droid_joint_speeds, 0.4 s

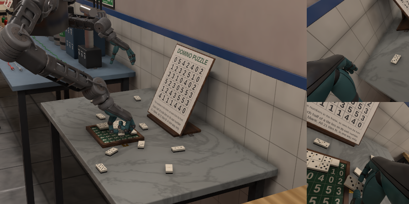R joints -11 77 -34 116 17 -32 60, 383 -370 48, -2 0 -100, 99 12 -2, 11, tips 18 29 107, 17 64 108, 6 45 63, -10 43 56. L joints -58 42 24 144 26 -53 26, 296 351 155, 0 0 -100, -100 0 0, 96, tips 15 12 123, 21 -106 124, 4 -106 125, -13 -107 122. Torso joints 426. Camera 586 -1941 755, -5 94 -34, 100 6 2

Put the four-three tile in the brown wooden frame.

[-0.24, -0.88, 0.11, 0.42, -0.87, -1.67, 1.04, 1.00, 0.000, 0.000, 0.000, 0.000, 0.000, 0.000, 0.000, 0.000, 0.000, 0.000, 0.000, 0.000, 0.01, 0.00, -0.01, 0.00, 0.00, 0.00, 0.00, 0.00, 0.000, 0.000, 0.000, 0.000, 0.000, 0.000, 0.000, 0.000, 0.000, 0.000, 0.000, 0.000, 0.000]
